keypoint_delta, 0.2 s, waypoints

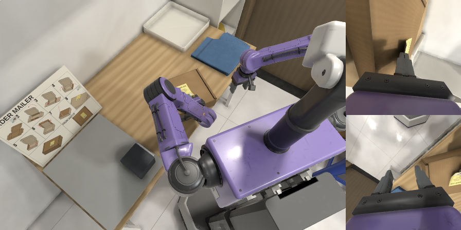R 315 935 629, 0 100 0, -95 0 -32, 60. L 66 1012 626, -36 46 81, -19 -89 42, 0. Base. Camera 1867, -1 89 46, 100 1 0

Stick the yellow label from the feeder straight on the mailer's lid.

R500500500 L500497500497488506503513494 B500500500
